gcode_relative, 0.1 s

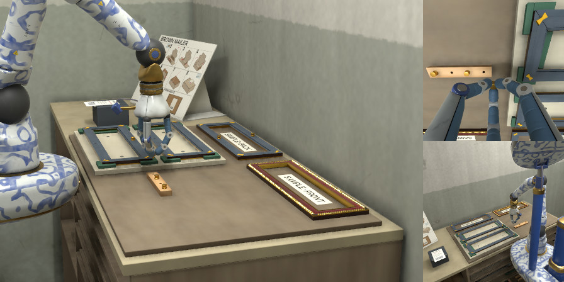R 412 -64 83, 0 0 -100, 51 86 0, 7, tips 0 -11 146, 9 6 146, -10 6 146. Base. Camera 43 -1785 554, 28 93 -25, 96 -29 0

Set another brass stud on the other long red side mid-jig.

G91 G1 X5.9 Y25.9 Z0.0 A0.0 B0.0 C0.0 S0.0
